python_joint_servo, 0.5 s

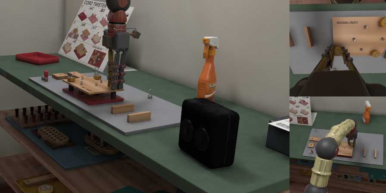R joints 1 16 27 82 0 54 167, 643 -13 82, 0 0 -100, -20 98 0, 26. Torso joints 294. Base. Camera 68 -1362 435, 44 86 -26, 89 -44 7
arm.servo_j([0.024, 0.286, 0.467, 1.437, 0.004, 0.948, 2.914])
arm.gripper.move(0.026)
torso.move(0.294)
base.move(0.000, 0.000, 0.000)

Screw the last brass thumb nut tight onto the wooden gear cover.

arm.servo_j([0.023, 0.287, 0.466, 1.436, 0.003, 0.949, 2.915])
arm.gripper.move(0.041)
